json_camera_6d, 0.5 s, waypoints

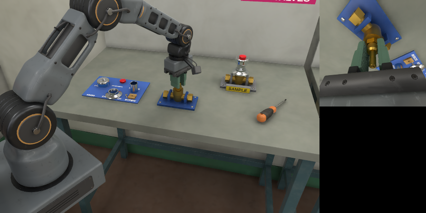R 69 -89 1034, 2 82 57, -72 41 -56, 20. Base. Camera 1430, -2 -82 -57
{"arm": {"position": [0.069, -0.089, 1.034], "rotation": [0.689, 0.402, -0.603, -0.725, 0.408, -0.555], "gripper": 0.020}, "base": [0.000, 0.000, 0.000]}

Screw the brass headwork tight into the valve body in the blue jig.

{"arm": {"position": [0.069, -0.088, 1.034], "rotation": [-0.281, 0.554, -0.784, -0.959, -0.145, 0.242], "gripper": 0.000}, "base": [0.000, 0.000, 0.000]}
